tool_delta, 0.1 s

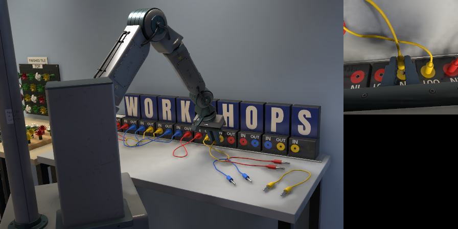R 150 442 1390, 25 88 40, -84 0 54, 12. Base. Camera 1371, -1 23 97, 100 5 0

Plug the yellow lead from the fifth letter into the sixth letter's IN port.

R489501506500500500488 B500500500
